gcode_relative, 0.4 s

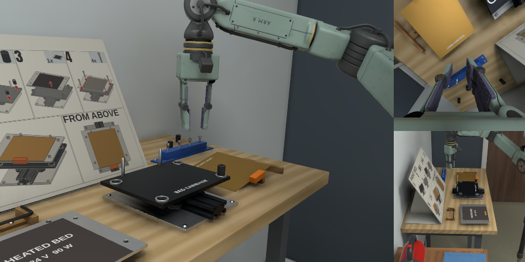R 667 246 97, -1 0 -100, 0 100 0, 30. Base. Camera -158 447 259, 95 -24 -21, -23 -97 5

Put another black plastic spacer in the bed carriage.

G91 G1 X89.0 Y0.5 Z-9.5
